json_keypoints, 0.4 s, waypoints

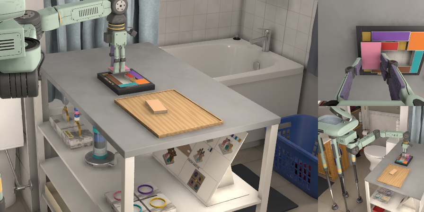R 706 383 57, 0 0 -100, 0 -100 0, 48. Base. Camera -120 -1435 745, 45 80 -39, 88 -48 4
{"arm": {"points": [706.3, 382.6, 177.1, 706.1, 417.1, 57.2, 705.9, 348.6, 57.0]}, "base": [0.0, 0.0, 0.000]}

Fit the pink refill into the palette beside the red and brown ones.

{"arm": {"points": [704.9, 382.5, 161.9, 705.2, 413.9, 41.7, 705.5, 350.1, 42.0]}, "base": [-0.1, 0.0, 0.000]}
